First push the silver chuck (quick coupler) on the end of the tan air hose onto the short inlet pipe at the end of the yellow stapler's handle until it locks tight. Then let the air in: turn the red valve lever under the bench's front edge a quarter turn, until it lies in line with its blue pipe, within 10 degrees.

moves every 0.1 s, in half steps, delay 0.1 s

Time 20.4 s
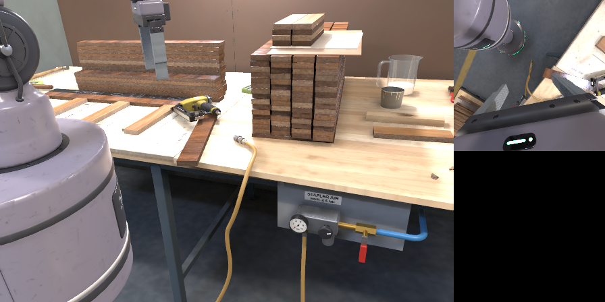C526 R458549452500600500461500592110e424436396

hold
R500504500
R500512500e500512500
R500524500e500526498
R500534500e500538498
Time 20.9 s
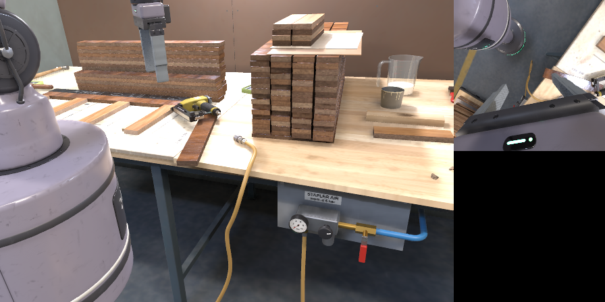C526 R458551452500600500461500592110e424437396

R500544500e500542502
R500554500e504544507
R500550500e503542503
R500542500e500540500
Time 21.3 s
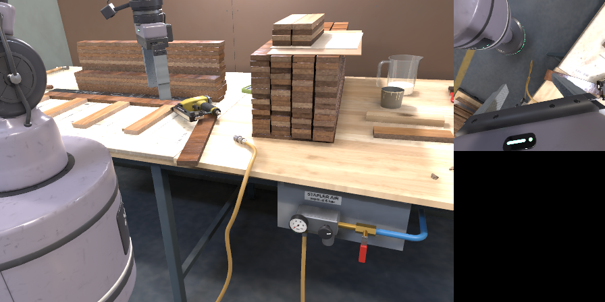C526 R458562452500600500461500592110e424445397

R500538500e500540498
R500540500e500540500
R500538500e500540498
R500538500e500540498
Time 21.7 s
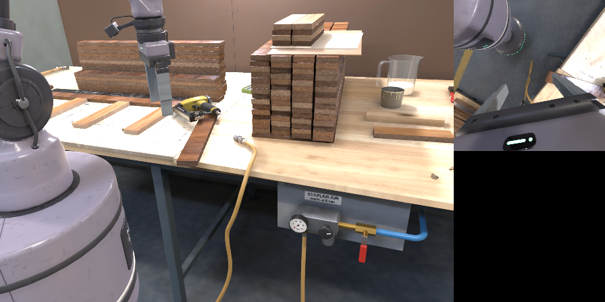C526 R458570452500600500461500592110e424454397

R500540500e500540500
R500542500e500540500
R500540500e500540500
R500540500e500540500
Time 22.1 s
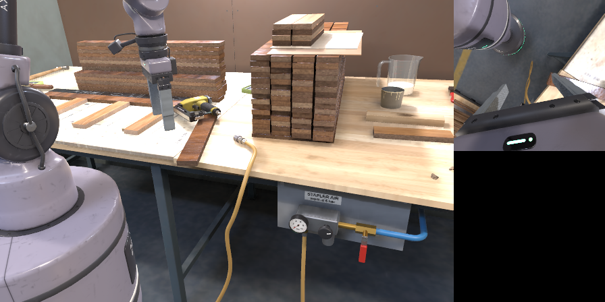C526 R458579452500600500461500592110e424463397

R500538500e500540498
R500540500e500540498
R500540500e500540498
R500534500e497540497
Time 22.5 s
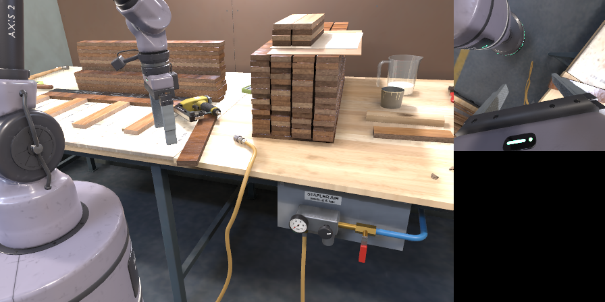C526 R458588452500600500461500592110e424472397

R500520500e496532493
R500508500e497516497
hold
hold
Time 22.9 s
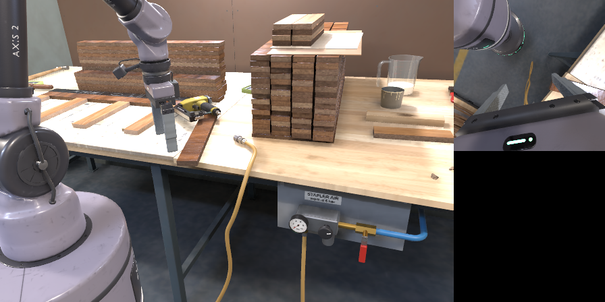C526 R458592452500600500461500592110e424479396

hold
hold
R514502513500512502495
R527504526503524505489
R535506534504530507500
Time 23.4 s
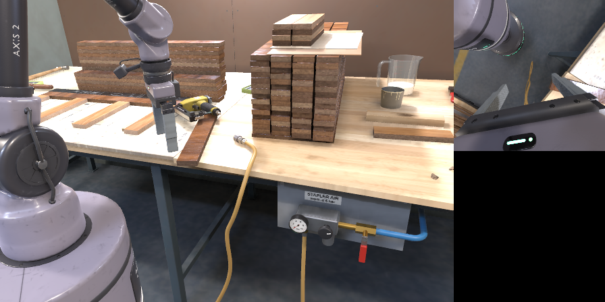C526 R460592454499600500467499594110e426480399

R538504536504534507483
R541502539503536505500
R543504541505534505476
R541504539506534507500
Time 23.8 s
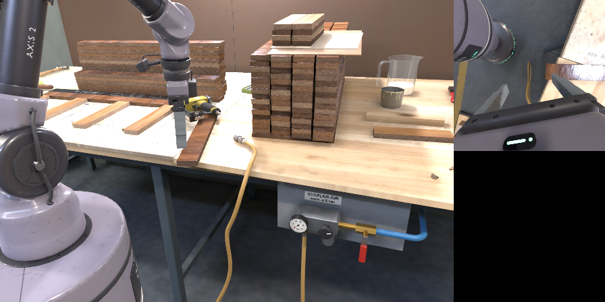C526 R468593461494600503489496599098e432482404

R541504539506536507494
R543504541506536507500
R541502541506536507493
R543502541505536505500
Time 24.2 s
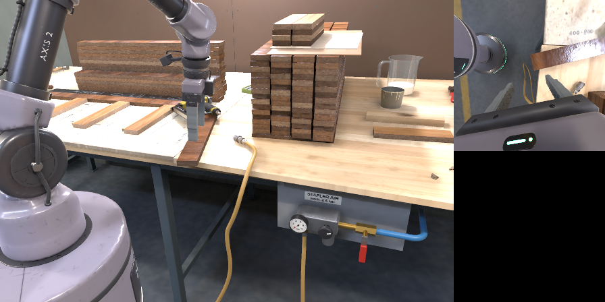C526 R477593470490599508516493598080e439487410

R541504539505536505494
R541504541506534507500
R543502541506534507494
R543502541505536505500
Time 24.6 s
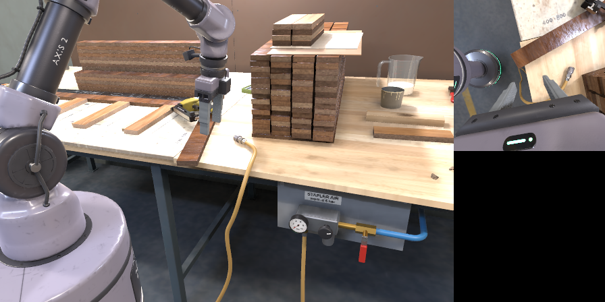C526 R486594479488598514542493590067e446492416

R544504543505536505493
R544510545506536507500
R548516550506536507493
R548526558505536505500
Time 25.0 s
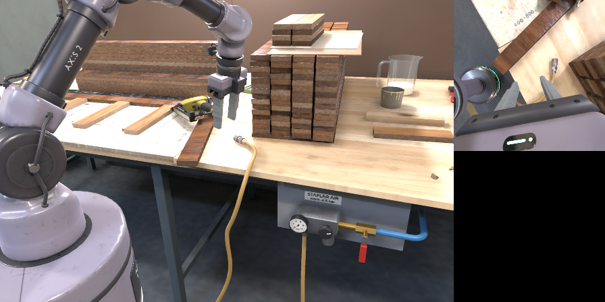C526 R497596489487597521568494573047e455501422

R546534561505534505497
R540532552505528503500
R529526540504520501500
R514514523504510501500
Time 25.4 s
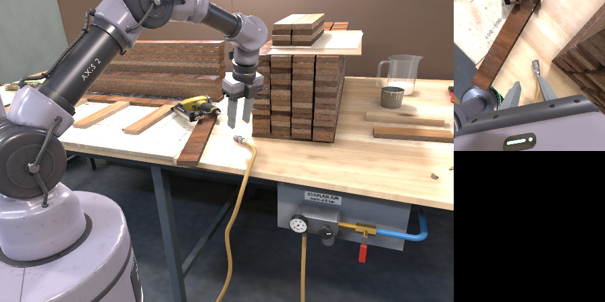C526 R505601500488596525582496557044e461511428

R504504509504504499500
hold
R500500500
R500504502500498500497
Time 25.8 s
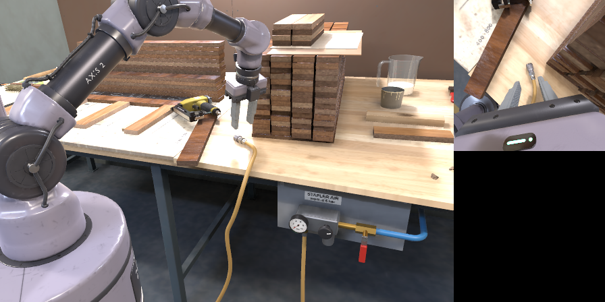C526 R507603503489596527585495553044e462513430

R500518508
R500536515500496500500
R501550520502494500496
R501552522502494500494
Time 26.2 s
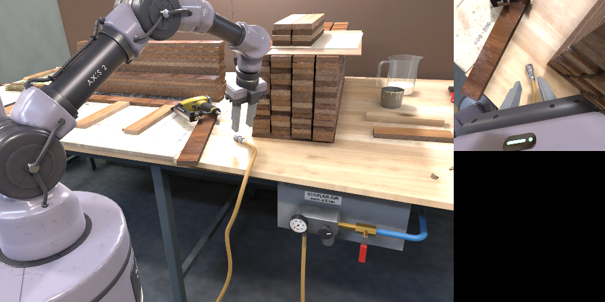C526 R507607504488596527584495555041e463516431

R499546519
R498538515
R499530511
R498526509500498498500
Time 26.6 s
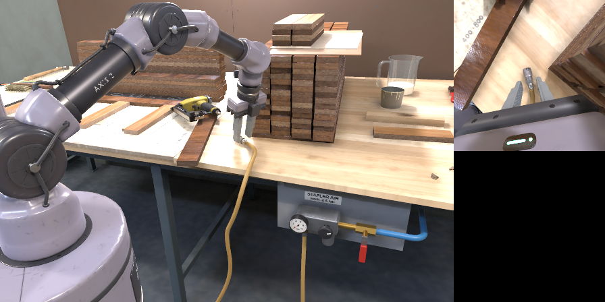C526 R506617508487595527582495557035e465523435

R499514504
R498504500500500500497
R500500498502502500497
hold
